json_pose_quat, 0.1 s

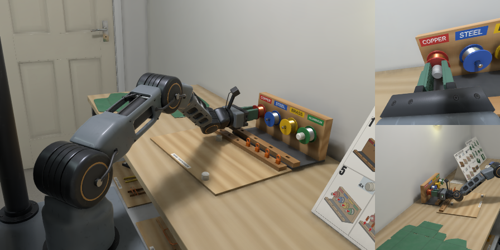R 733 345 891, 100 3 1, 3 -100 0, 21. Base. Camera -5 -639 1314, 41 84 -37, 90 -43 2
{"arm": {"position": [0.733, 0.345, 0.891], "rotation": [0.010, -0.703, -0.012, -0.711], "gripper": 0.021}, "base": [0.000, 0.000, 0.000]}

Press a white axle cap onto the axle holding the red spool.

{"arm": {"position": [0.738, 0.344, 0.888], "rotation": [0.011, -0.705, -0.014, -0.709], "gripper": 0.000}, "base": [0.000, 0.000, -0.001]}
